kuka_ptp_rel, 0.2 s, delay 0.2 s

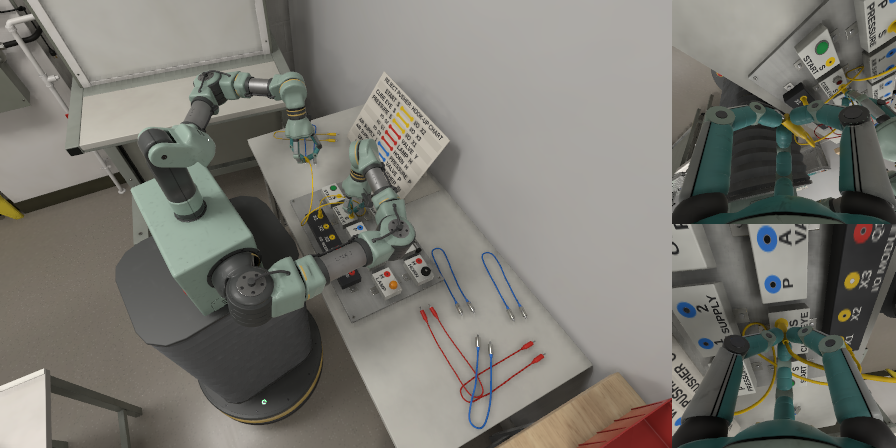R joints 81 10 -82 85 -134 121 78, 482 9 74, -13 0 -99, -71 70 9, 6, tips 0 -10 146, 10 6 147, -9 6 147. L joints 87 56 -79 111 -103 103 3, 428 213 160, -12 -36 -92, 94 -34 1, 10, tips 0 16 132, 10 -5 131, -10 -6 131. Torso joints 329. Base. Camera 9 -564 1044, 33 47 -82, 82 -58 0

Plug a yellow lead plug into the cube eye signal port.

R: PTP_REL {A1 0.03, A2 0.02, A3 -0.02, A4 -0.13, A5 0.04, A6 -0.03, A7 -0.13}
R: GRIP(3.7)
L: PTP_REL {A1 0.00, A2 -0.03, A3 -0.01, A4 -0.06, A5 0.00, A6 0.01, A7 -0.03}
L: GRIP(0.0)
